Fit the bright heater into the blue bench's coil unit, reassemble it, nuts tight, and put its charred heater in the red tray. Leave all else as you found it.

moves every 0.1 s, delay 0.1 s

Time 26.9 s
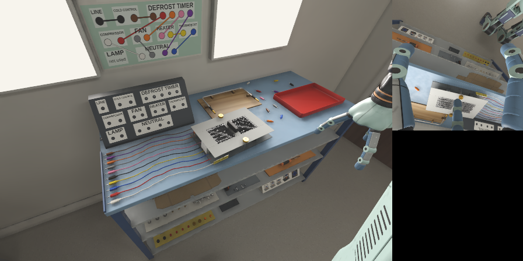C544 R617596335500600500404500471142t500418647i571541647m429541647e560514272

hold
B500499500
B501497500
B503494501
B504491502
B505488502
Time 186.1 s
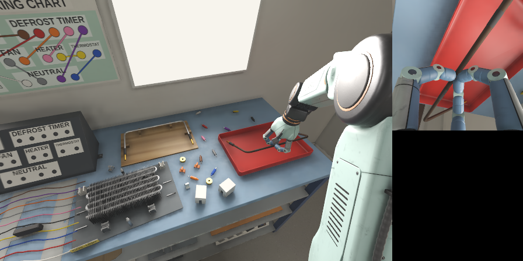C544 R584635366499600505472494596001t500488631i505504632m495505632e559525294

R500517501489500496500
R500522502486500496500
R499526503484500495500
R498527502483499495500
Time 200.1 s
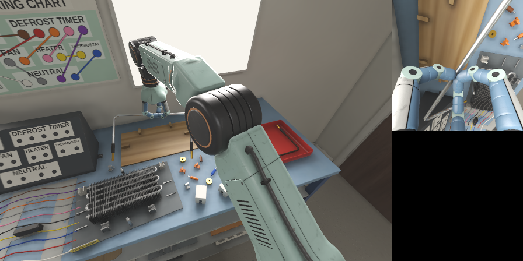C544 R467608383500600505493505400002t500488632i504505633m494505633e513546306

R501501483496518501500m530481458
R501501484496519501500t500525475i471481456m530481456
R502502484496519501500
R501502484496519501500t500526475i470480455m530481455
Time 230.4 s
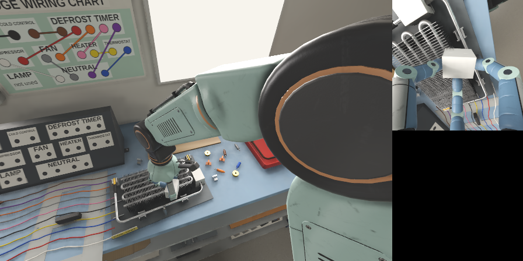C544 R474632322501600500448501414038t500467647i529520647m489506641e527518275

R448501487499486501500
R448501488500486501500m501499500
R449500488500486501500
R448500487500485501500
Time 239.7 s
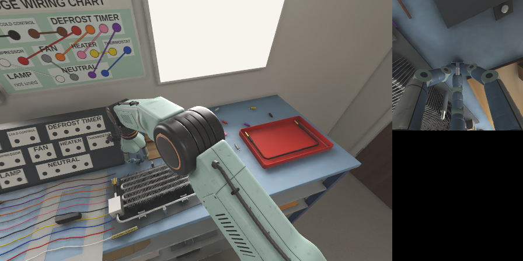C544 R443650364500600500562500578005t500489648i509506648m492504648e499558304

Rt500506496i491494494m508495494
Rt500510493i487492490m512493490
Rm511494492
Rt500509496i491491494m506497497
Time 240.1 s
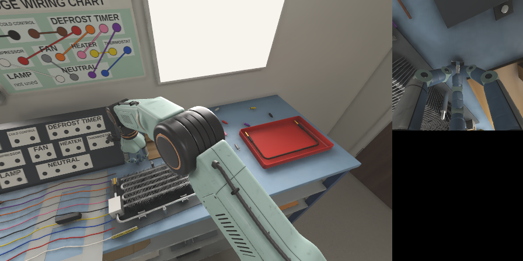C544 R443650364500600500562500578000t500492645i505505645m498500643e498558304

R500497500t500504499i495495498m503499500
R500493500t500505497i494494496m505499498
R500483500500499500500t500504501i498497501m499502503
R500484500500498500500
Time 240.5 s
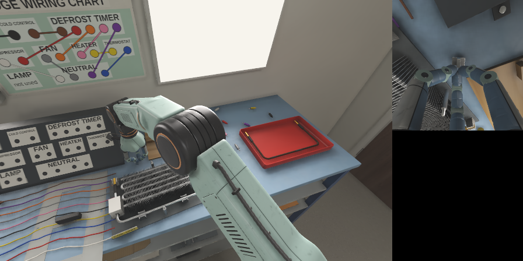C544 R443647364500600500562500578000t500489647i507506647m497501644e499557304

Ri496496500
Rt500506497i494496496m503498499
Rt500509495i489494494m508495496
R498500501500502500500t500506496i492495495m505497497
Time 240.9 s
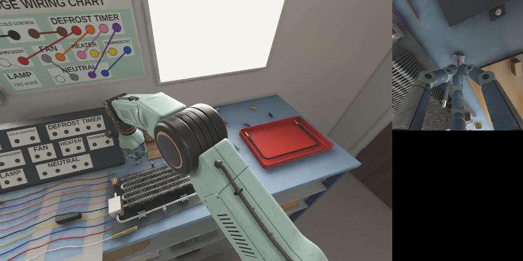C544 R443645364500600500561500579000t500492648i508504648m496503647e499556304

R495500501500505500500t500498498i500500497m497501499
R495500501500505500500t500490499i508505499m488506500
Rt500489499i510506499m486507500
Rm489506501
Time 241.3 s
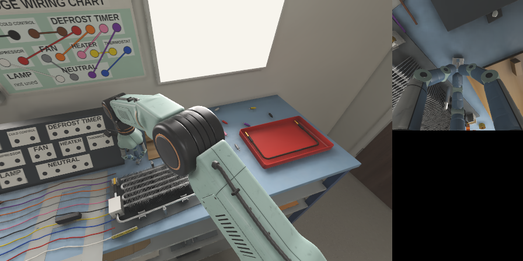C544 R441645365500600500565500576014t500484646i513507646m488507646e498557304

Rm495503501
Ri502501500
hold
hold
R499505501500502500500t500504500i496498500m505498500
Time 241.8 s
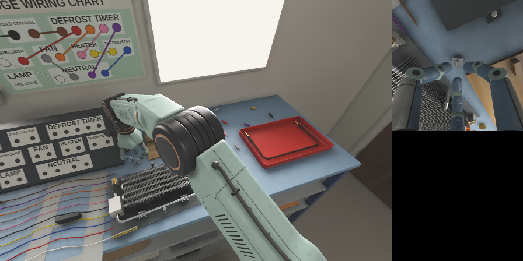C544 R441645365500600500565500576024t500480646i518510647m483510647e498557304

R499511501500503500500
R500513500t500504500i496498500m505497500
R501511500500501500500t500504500i495498500m505497499
R500507500t500504500i495498500m505497500
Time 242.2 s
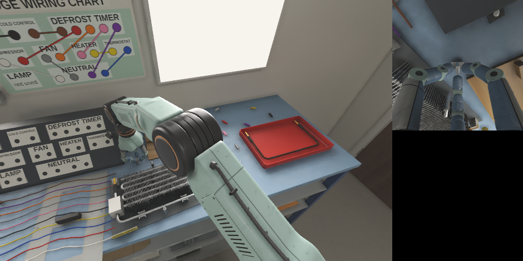C544 R441649365500600500568500574014t500485646i513507647m488507647e498559305

Rt500504500i495498500m505497500
Rt500504500i495497500m504497500
R500500500t500504501i495497500m505497500
Rt500501500i498498499m502499499
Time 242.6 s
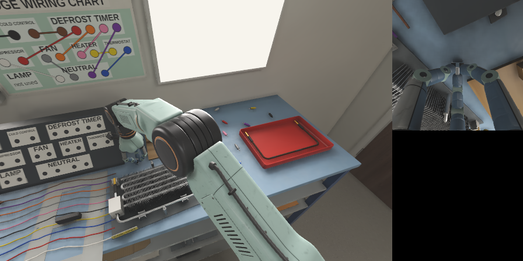C544 R441650365500600500568500574005t500488647i509506648m492504648e497560305

Rt500504497i493496495m508496495
Rt500509494i488493491m512493491
Rt500511493i486491490m514492490
Rm512494492
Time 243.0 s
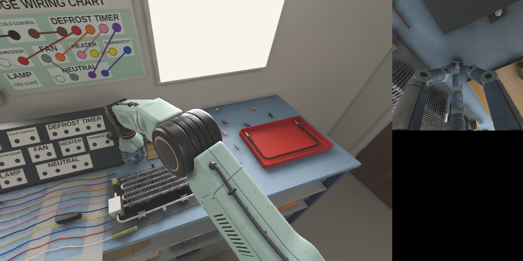C544 R441650365500600500568500574000t500491645i505505645m498500643e497560305

R500497500t500508496i490492493m509496495
R500492500
R500483500500498500500t500501502i500498502m499502504
R500485500t500503501m499502503
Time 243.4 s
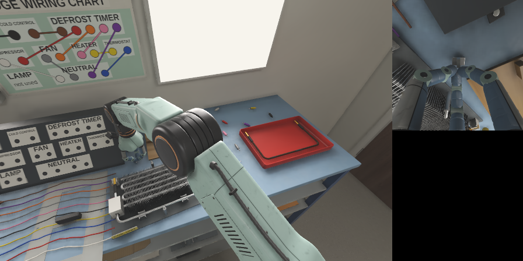C544 R441645365500600500566500575001t500489647i507506647m496500646e498558304

R500493500500499500500t500505500i497496500m500502502
Rt500506499i497497499
Rt500506497i492495496m506497497
R498500501t500503497i495497496m503498497
R495500502500501500500t500496498i502501497m496503499
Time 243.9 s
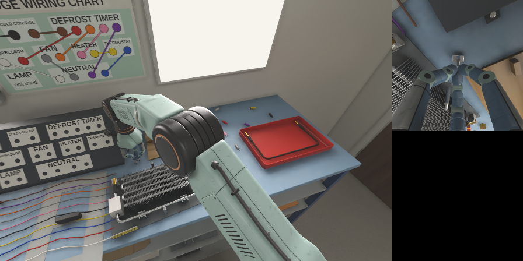C544 R441645365500600500566500575000t500491648i508504648m496502647e498558304

R495500502t500491499i508505499m489507500
Rt500491500i509506500m488508501
R499500500
Rt500497500
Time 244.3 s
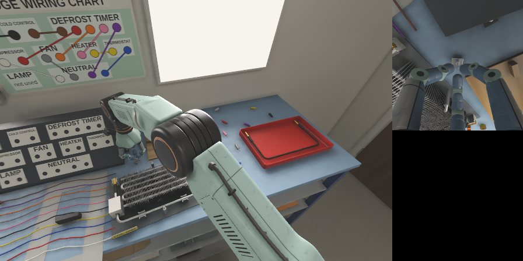C544 R440645366500600500567500574018t500482647i515508647m486508646e497560304

Ri502501500
hold
Rm499500500
hold
Rt500502500i497499500m502498500
R500504500500501500500t500505500i495497500m505497500
R500509500500502500500
